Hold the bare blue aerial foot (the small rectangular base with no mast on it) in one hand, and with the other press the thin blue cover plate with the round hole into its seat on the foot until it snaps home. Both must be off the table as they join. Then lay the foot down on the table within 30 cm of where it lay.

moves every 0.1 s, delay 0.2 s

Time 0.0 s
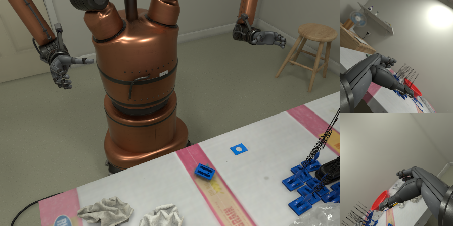C542 R442599403591488461461496408081t513490603i518589604m503590605r489590602e385541463 L591617478469482407406519528081t513510603i518411604m503411605r489410602e583566560

hold
Rm500499500
Ri498500500m500484499r500491501
Ri496500500m500463488r500464495
Ri496500500m501453468r502446473
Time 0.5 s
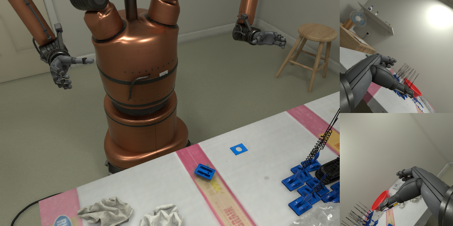C542 R442599403591488461461496408081t513490603i518589604m503589605r489590602e385541463 L591617478469482407406519528081t513510603i518411604m503411605r489410602e583566560

Ri497500500m502464463r502456456
Rm501484473r502480460
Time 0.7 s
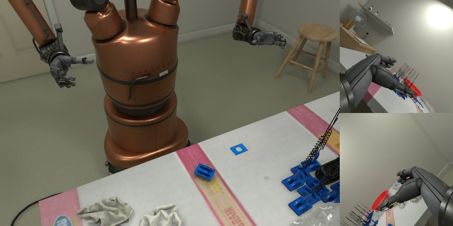C542 R442599403591488461461496408073t513490603i515589604m503562599r489566601e385541463 L591617478469482407406519528081t513510603i518411604m503411605r489410602e583566560

Rm501496488
Rm500499494
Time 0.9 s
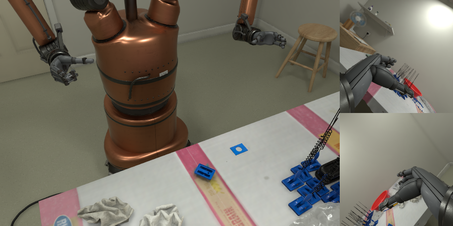C542 R442599403591488461461496408061t513490603i513589604m505537569r491533563e385541463 L591617478469482407406519528081t513510603i518411604m503411605r489410602e583566560

Rm500500496r500500497
Rm500500497r500500499 Lm500501500
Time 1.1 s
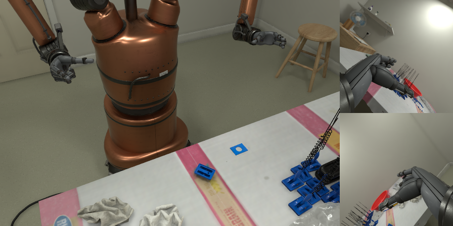C542 R442599403591488461461496408061t513490603i513589604m505537566r491534557e385541463 L591617478469482407406519528081t513510603i518411604m503411605r489410602e583566560

Li498500500m500516499r500509501
Li496500500m500537488r500536496
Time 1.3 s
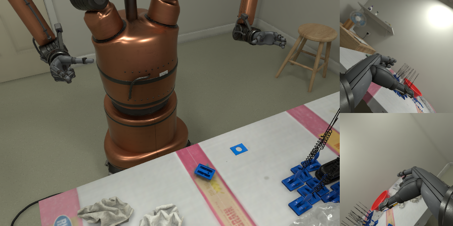C542 R442599403591488461461496408061t513489603i513589604m505537563r491534556e385541463 L591617478469482407406519528081t513510603i518411604m503411605r489410602e583566560

Li496500500m501547468r502554473
Li497500500m502536463r502544457
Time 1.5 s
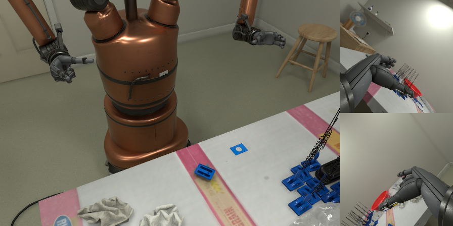C542 R442599403591488461461496408061t513489603i513589604m505537563r491534556e385541463 L591617478469482407406519528078t513510603i516411604m503428603r489423603e583566560

Lm501516473r502521462
Lm501504488r501504480
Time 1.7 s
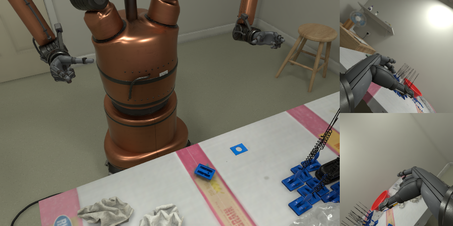C542 R442599403591488461461496408061t513489603i513589604m505537563r491534556e385541463 L591617478469482407406519528063t513510603i514411604m504459578r491463578e583566560

Lm500501494
Rt500501500i500499500 Lt500499500i500501500m500500496r500499495
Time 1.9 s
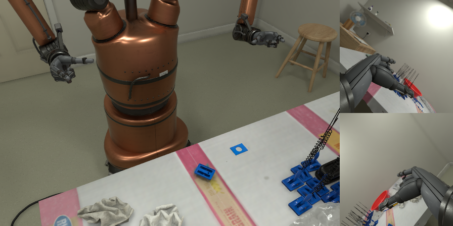C542 R442599403591488461461496408061t513489603i513589604m505537563r491534556e385541463 L591617478469482407406519528061t513511603i513411604m505463567r491467560e583566560

R502501499500501501500t500504501i500496501 L498500498500501500500t500496501i500504501
R505503496500503503500t500513503i500488503m500500498r500500498 L496500495501504500500t500489503i500511503m500500497r500500497
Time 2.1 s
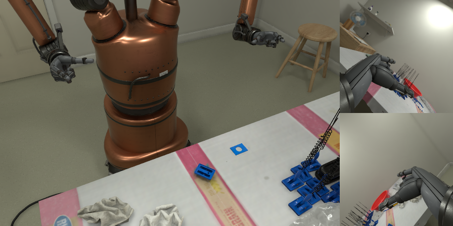C542 R442599403591488461461496408060t513490603i513588604m505537563r491534556e385541463 L591617478469482407406519528060t513510603i513412604m505463564r492467558e583566560

R511506492500505506500t500510503i500491503 L492501491501507500500t500491502i500508502
R517509489499507509500t500505501i500496501m500500499r500500499 L487502487502511501500t500496501i500503501m500500499
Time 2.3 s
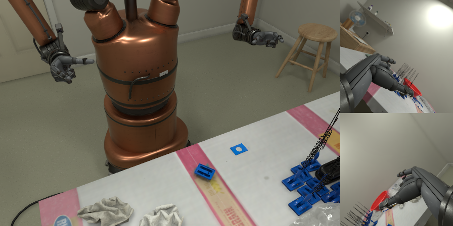C542 R443600403591489459459495409054t513494604i513584605m505537562r491534555e386541463 L591617477466483407407519530055t513506604i513416605m505463562r492466555e583566560

R523514485500510512500t500497499i500504499m500500501r500500501 L483504481503514501500t500503499i500496499m500500501
R529519481502512516500t500495499 L479505476504518500500t500505499r500499501
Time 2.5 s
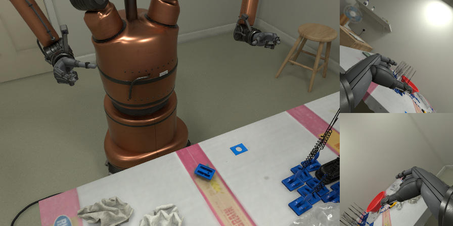C542 R445601401590493456456493411046t513499606i513579607m505537561r491534554e387541462 L589618475462483409408519535047t513501606i513421606m505463561r492467555e583566559

R536524478504513519500t500501500i500499500 L476507473505521500500t500503499
R543528476505514521500t500516502i500483502m500500499r500500499 L473509470507523500500i499500500
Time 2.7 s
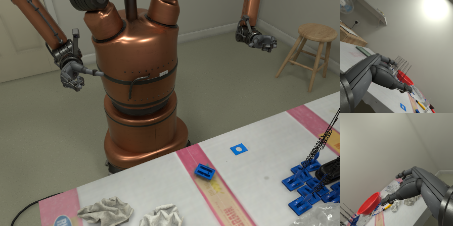C542 R451605397586502449450489414049t513498606i513581606m505537561r491534555e390543458 L584619470451485414413517546050t513503605i513418606m505463562r492467555e583566556

R547531476508513521500t500502500i500497500m500500501r501500500 L471511469509524499500t500495501i500505501r500500499
R549533476511512521500t500516501i500484501m500500499r500500499 L472513469511523497500t500483502i500518502m500500498r500500498
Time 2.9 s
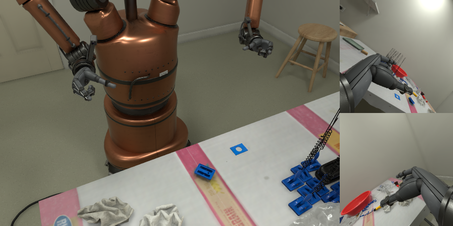C542 R461612390577520439442482420044t513500606i513577607m505537562r491534555e401548449 L576621463434489426425514565053t513505605i513416605m505463562r492466556e583567549

R551534479514509520500t500494498i500506498m500500501r500500501 L474515470513522495500t500497499i500503499m501500500r500501500
R553535482516506518500t500495498i500504498 L475517470514520493500t500486500i500512501m500500499r500500499
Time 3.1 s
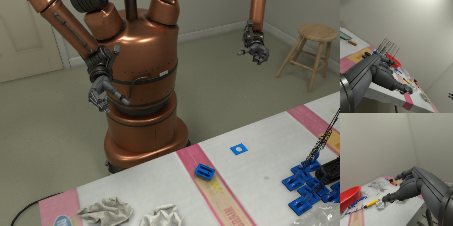C542 R472620384567536435438479424037t513505606i513573607m505537562r492534555e412551443 L569624457422496438438510578045t513500606i513423607m505463562r492466555e583566542

R554535485517502516500t500492498 L478518469515518491500t500507498i500492497m500500501r500500501
R555534487518499514500t500498499 L481520469516516489500t500503496i500497496
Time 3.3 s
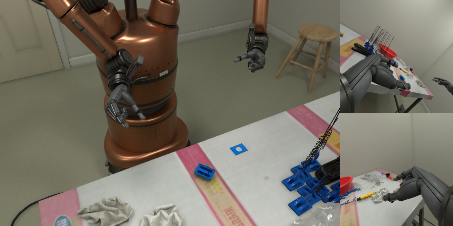C542 R483628380559552438438480424039t513504606i513574606m505537562r492534555e423555440 L564629450413506451451504587038t513495605i513426606m505463562r492466555e582566534

R553531489518497511500t500509500i500490500m500500499r500500499 L485520467516513486500t500494500i500506500m500500499r500500499
R550528492517496509500t500501500i499500500m500499500r501500500 L488520465516511484500t500504498i500497497m500500501r500500501
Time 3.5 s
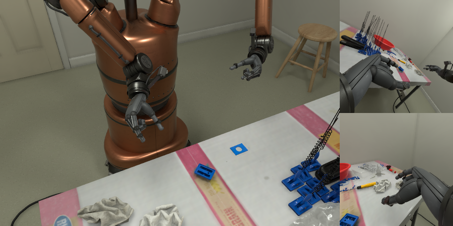C542 R495636377553566446440484422043t513501605i513576605m505537562r492534555e434559438 L559634444409519464463497593041t513497604i513425605m505463562r492466555e579565526

R542523494514495507500i500502500m500499500r500500501 L493519463515508482500t500501495i500499493
R535518495511495504500m500500501r500500501e523521500 L498517461512505479500t500503493i500496493m500500501r500500501
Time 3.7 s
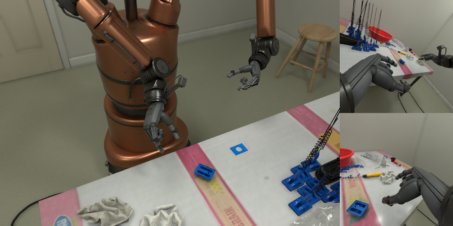C542 R507643376550575457444490418035t513506605i513571605m505537562r492534555e442564438 L556639437409533475470489595035t513493604i513428605m505463561r492466555e575564517

R525513497508496503500e514517500 L502515458509501477500t499499493i500501494
R517509498506497502500 L504514454507498477500t499497493i500503495
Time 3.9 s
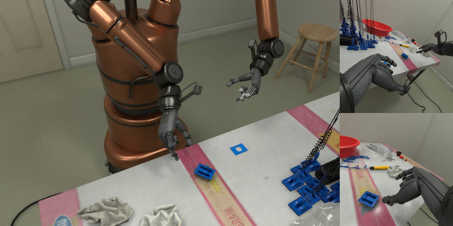C542 R515648375549580466447496415041t513503605i513576605m505536562r492534556e448568438 L556643429414549483472485595039t513496600i513426599m505463563r492466556e570563509

R510504499 L506513454504497477500t500490499i501510498m500500499r500500499
R503501500501499500500 L508512457501496479500t500498497i500501497m501500500
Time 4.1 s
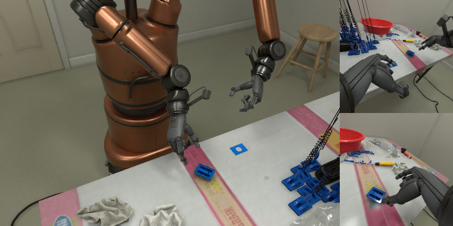C542 R518649375548582470449498414041t513502605i513576605m505536563r492534556e449570438 L557646421422560485470485594038t513495597i513426597m505463563r492466556e568563505

L508510463499496482500t501491499i501508499m500500499r500500499
L507509469498496485500t501485496i502514496m500500497r500500497
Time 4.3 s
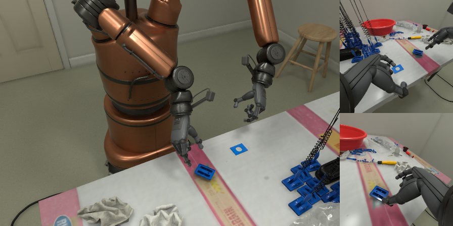C542 R520650375548583472450500413042t513502605i513576605m505537563r492534556e451572438 L559650409436575484464489593030t513490595i513432595m505463562r492466555e560565495

L505508476498497489500t500503499i500497500m499500500r500500501
L504506484498497493500i499491500m500500501
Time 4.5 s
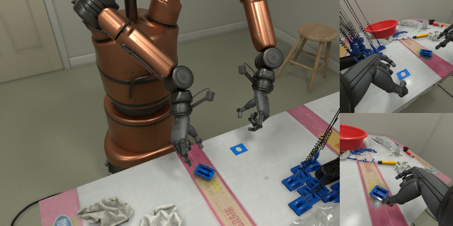C542 R520650375548583472450500413042t513502605i513576605m505537563r492534556e451572438 L561652403443580482462494592027t513488594i513434594m505463562r492466555e558567492

L502503491498498496500r500500502
hold
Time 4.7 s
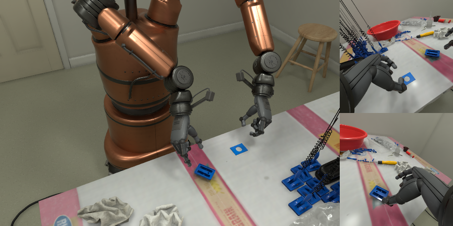C542 R520650375548583472450500413042t513502605i513576605m505537563r492534556e451572438 L562654398450584479459498591027t513488593i514433594m505463561r492466555e555570488

hold
hold
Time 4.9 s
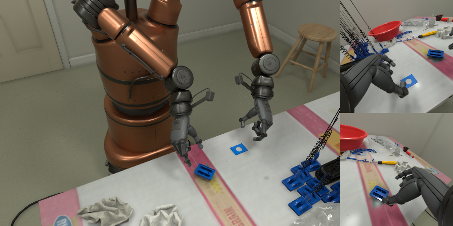C542 R520650375548583472450500413042t513502605i513576605m505537563r492534556e451572438 L562654397452585478459500591034t513492593i513429594m505463562r492466556e555571488

hold
R501503500t500499500i500499500 L500503500t500499498i500502497
R503507500t500508500i500490500m500500498r500500499 L500508500t500496499i500504500
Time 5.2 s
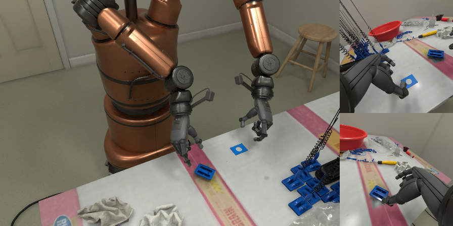C542 R520650375548583472450500413042t513502605i513576605m505537563r492534556e451572438 L562654397452585478458500591034t513492593i513428594m505463562r492466556e555571488

R505512499t500503500i500497500m500500499 L499514501t500489498i501511498m500500498r500500498
R506516499t501516499i501484499m500500499 L499519501500499500500t500496499i500503499m500501500r500500499
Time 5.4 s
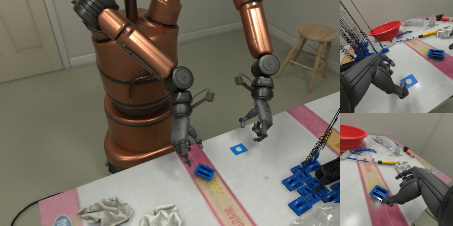C542 R520651374548583472450500413042t513502605i513576605m505537563r492534556e451572438 L562655397452585478458500591033t513492592i513430592m505463562r492466556e555571488

R506519499500499500500t500499500i500503500m500500501 L499522500t500491498i501509496m500500498r500500498
R506519499 L498523500t500505500i499495500m500500501r500500501
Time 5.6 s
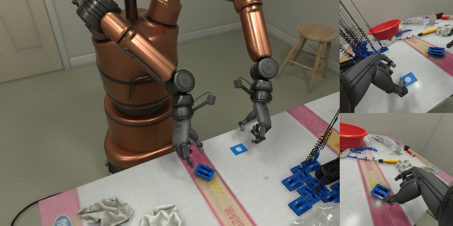C542 R521655374548583472450500413032t513508605i513569605m505537562r492534555e454576438 L562660397452585478458500591023t513485591i514436592m505463561r492466554e556576488

R504517500 L497520500t500505500
R503514500 L498515500
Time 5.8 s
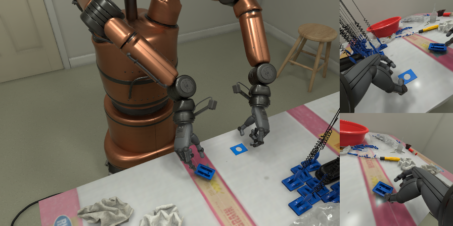C542 R523660374549583472451500413032t513509605i513570605m505537562r492534555e455580438 L562665397452585478458500591020t513484591i514438590m505463561r492466554e556580488

R502510500 L499511500500499500500m500500501
R501507500 L499508499
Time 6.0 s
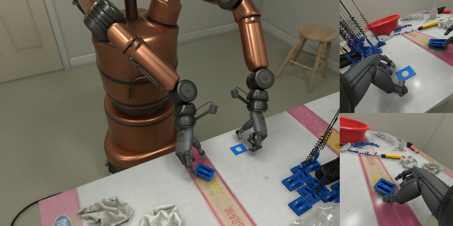C542 R523662374549583472451500413036t513506605i513573605m505537563r492534555e456581438 L561668397452585478458500591028t513488591i513433592m505463562r492466555e557582488

R500504500 L499505499
R500502500
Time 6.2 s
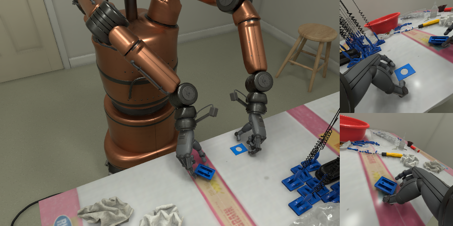C542 R524665374549583472451500413037t513506605i513573605m505537563r492534555e457584439 L561671397452585477457500590030t513489591i513432592m505464562r492466555e557585487

hold
hold
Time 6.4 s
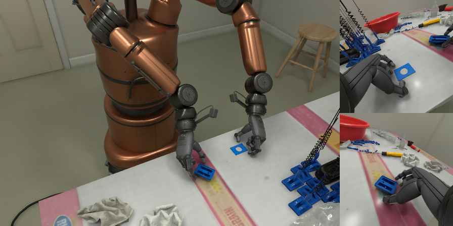C542 R524665374549583472451500413037t513506605i513573605m505537563r492534555e457584439 L561671397452585477457500590030t513490591i513432592m505464562r492466555e556585487

hold
Rt500501500i500497500 Lt500497500i500502500
Rt500506500i500493500m500500498r500500499 Lt500495499i501504499m500500498r500500499
Rt500501500i500498500m500500499r500500501 Lt500493499i501506499m500500497r500500497
Rt500506500i500495500m500500499r500500499 Li501505499
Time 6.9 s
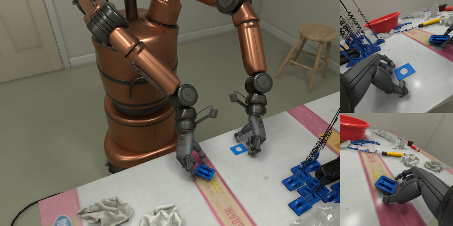C542 R524665374549583472451500413036t513506605i513572605m505537563r492534555e457585439 L561671397452585477457500590028t513489591i513432591m505464562r492466555e556585487

Rt500507500i500491500m500500501r500500501 Lt500495499i500504499m500500497
Rt500509500i500488500 Li500503500m500500497r500500498
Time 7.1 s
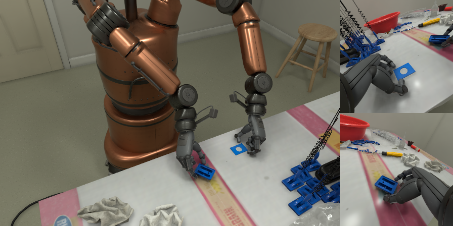C542 R524665374549583472451500413031t513509605i513568605m505537561r492534555e457585439 L561671397452585477457500590024t514485590i514435591m505463561r492466554e556585487

Rt500510500i500492500 Lt500497500r500500498
Rt500500499i500498499 Lt500498500i500502500m500500497r500500498
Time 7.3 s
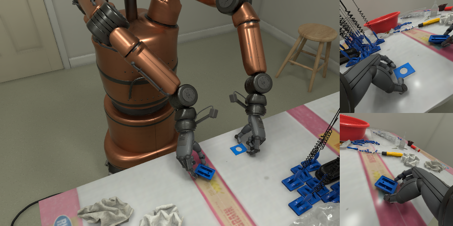C542 R524665374549583472451500413024t513513605i513563606m505537562r492534555e457585439 L561672397452585477457500590019t514482590i514438590m505463559r492466552e556585487

Rt500504499i500494499m500500499r500500499 Lr500500498
Rt500508498i501489498m500500497r500500497 Lt500499500i500502500m500499498r500499498
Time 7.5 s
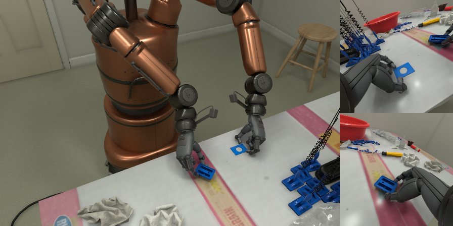C542 R524665374549583472451500413022t513514605i513562606m505537562r492534556e457585439 L561672397452585477457500590018t514481590i514439591m505463557r492466551e556585487

Ri501491498 Lm500499500r500499499
Rt501511498i501490498m500500497 L499500501t500498500m500500501r500499501
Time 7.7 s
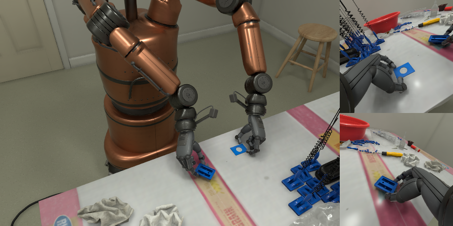C542 R524665374549583472451500413022t513514605i512561605m505537562r492534555e457585439 L561672397452585477457500590018t514481590i514439591m505463555r492466550e556585487

R500498500m500500497r500500498 L499499501
R500497501r500500498 L499497500
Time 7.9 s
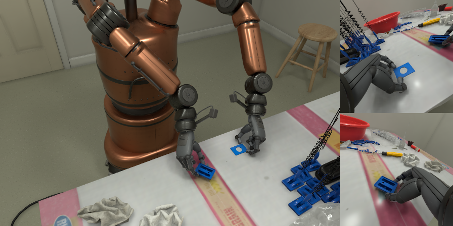C542 R524665374549583472451500413022t512514604i513560605m505537559r492534553e457585439 L561671397452585477457500590018t514481590i514439591m505463555r492465549e557585487

R500493501500499500500m500500497r500500498 L499492500500500499500
R500490502500497499500 L499486501
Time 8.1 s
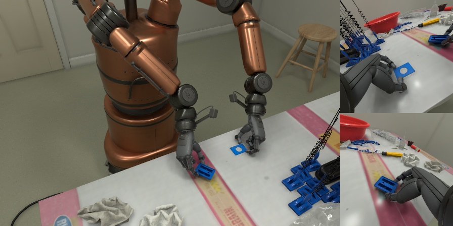C542 R524665373549583472451500413021t513515604i512560605m505537558r492534552e457584439 L561671397452585477457500590018t514481590i514439591m505463556r492465550e557585487

R500485504500494499500m500500498r500500498 L498477503501500498500
R501481506500490499500m500500498r500500498 L496469504503500497500
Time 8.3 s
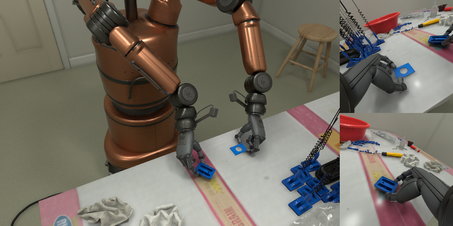C542 R524663374549583473452500412021t513515604i512560605m505537556r492534551e456582438 L561669397453585477457500590018t514481590i514439591m505463556r492465550e557582488

R501481507500487498500 L493461506504500495500
R501483508500485497500m500501498r500501498 L490457509505500494500
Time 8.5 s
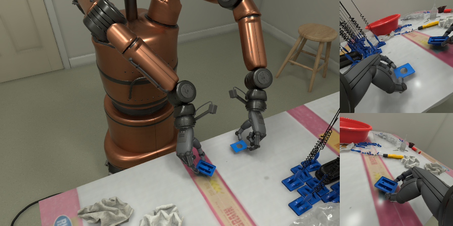C542 R524660375551582476457500410021t513515604i512560605m505537555r492534550e453578438 L560664397454586478457500590018t514481590i514439591m505463556r492465550e556575488

R502485510500484497500 L487458509506500493500
R502489510500483497500 L484463507507499493500
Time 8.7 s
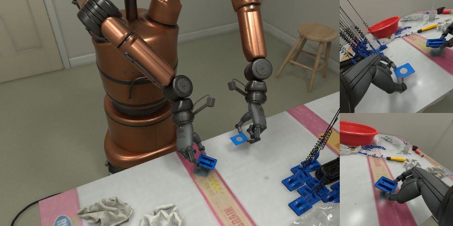C542 R524656377555581481466501406021t513515604i512560605m505537554r492534549e449574437 L559655399458589481457499590018t514481590i514439591m505463556r492465550e552564488

R502492510501483497500 L482473503505499494500i500503499m500500501
R502494510501483497500t500510499r500501499 L482483499503500496500
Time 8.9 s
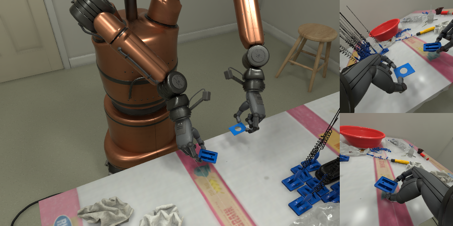C542 R525653379558580488478501402022t513515604i512560605m505538553r492535548e446572437 L556647401462591485457497590018t514481590i514439591m505463556r492465550e544554488

R503494510500483497500 L486493497502500498500
R503494510500483497500 L489499496
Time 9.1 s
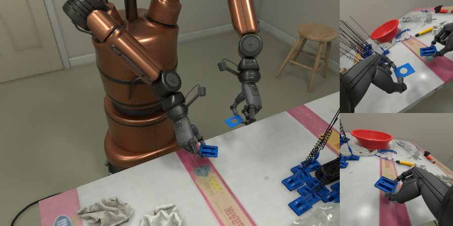C542 R526651382561579496491502400022t513515604i512560605m505538553r492535548e442571436 L552642401466593488456496590018t514481590i514439591m505463557r492465550e538550487

R502494510500483497500 L493502498
R503493510500483496500
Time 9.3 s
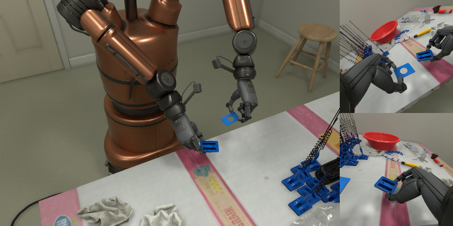C542 R527650384563578504504502400022t512515605i512560605m505538553r492536547e439571435 L549641401467594489456495589018t514481590i514439591m505463557r492465550e535549486

R503493509500483497500 L500500500
R504494509500484497500
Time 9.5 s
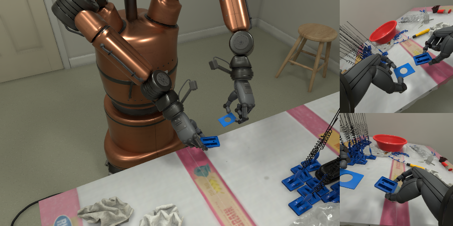C542 R527649386563577510514502401022t512515605i512560605m505538553r492536547e437571435 L548641400467594489456495590018t514481590i514439591m505463557r492465550e535549486

R506495509500487497500
R508496509500490498500
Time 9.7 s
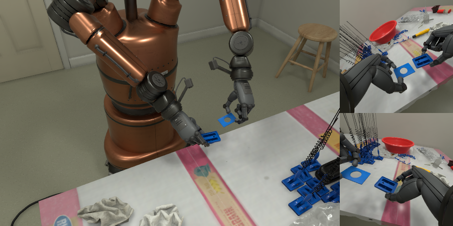C542 R528647389563575520529501404022t512515605i512560605m505538553r492536547e434572435 L548641400467594489456495590018t514481590i514439591m505463557r492465550e535549486

R508496508500493499500
R507498505
